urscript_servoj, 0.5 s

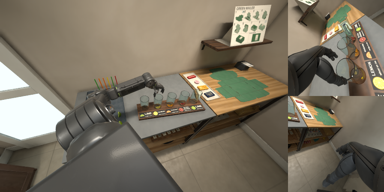R joints 35 121 -28 129 100 -48 28, 388 -390 1310, 0 0 -100, 100 0 0, 81, tips 13 -10 103, 18 89 104, 3 90 105, -11 90 102, -24 88 86. L joints 10 54 -12 101 47 -59 13, 518 379 1041, 1 -1 -100, -100 7 -1, 63, tips 13 -2 105, 21 -77 106, 6 -77 105, -8 -34 54, -18 -33 49. Torso joints 918. Base. Head 50 48. Camera 104 60 1586, 43 51 -74, 76 -64 0
servoj([0.6034, 2.1153, -0.4886, 2.2477, 1.7458, -0.8420, 0.4825]) # right
rq_move(0) # right
set_thumb([0.013, -0.010, 0.103]) # right
set_index([0.018, 0.089, 0.104]) # right
set_middle([0.003, 0.090, 0.105]) # right
set_ring([-0.011, 0.090, 0.102]) # right
set_little([-0.024, 0.088, 0.086]) # right
servoj([0.1787, 0.9458, -0.2107, 1.7545, 0.8281, -1.0354, 0.2320]) # left
rq_move(56) # left
set_thumb([0.013, -0.002, 0.105]) # left
set_index([0.021, -0.077, 0.106]) # left
set_middle([0.006, -0.077, 0.105]) # left
set_ring([-0.008, -0.034, 0.054]) # left
set_little([-0.018, -0.033, 0.049]) # left
set_torso([0.918])
set_base([0.000, 0.000, 0.0000])
set_head([0.8704, 0.8391])

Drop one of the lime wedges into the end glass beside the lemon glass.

servoj([0.6021, 2.1142, -0.4874, 2.2462, 1.7459, -0.8427, 0.4820]) # right
servoj([-0.4675, 0.9184, 0.2693, 2.2225, 0.4798, -1.2322, 0.8196]) # left
rq_move(59) # left
set_thumb([0.013, -0.001, 0.105]) # left
set_index([0.020, -0.077, 0.106]) # left
set_middle([0.006, -0.077, 0.106]) # left
set_ring([-0.008, -0.034, 0.055]) # left
set_base([0.000, 0.000, 0.0001])
